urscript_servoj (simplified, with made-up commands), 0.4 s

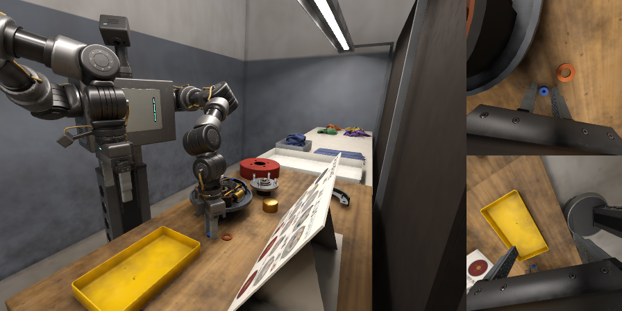R joints 118 29 -115 116 -69 18 85, 477 -206 190, 0 0 -100, -100 0 0, 110. L joints 95 -9 -126 63 -58 20 59, 582 7 14, 0 0 -100, 96 -29 0, 28. Torso joints 752. Base. Camera 1037 -368 425, -67 69 -27, 71 70 2
right: servoj([2.0661, 0.4981, -2.0075, 2.0217, -1.2124, 0.3073, 1.4818])
right: rq_move(0)
left: servoj([1.6526, -0.1559, -2.1946, 1.1018, -1.0189, 0.3437, 1.0380])
left: rq_move(191)
set_torso([0.752])
set_base([0.000, 0.000, 0.0000])

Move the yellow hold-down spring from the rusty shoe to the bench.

right: servoj([2.0662, 0.4973, -2.0073, 2.0219, -1.2124, 0.3072, 1.4826])
left: servoj([1.7778, -0.0987, -2.1000, 1.2292, -1.1087, 0.3688, 1.1030])
set_base([0.000, 0.000, 0.0002])
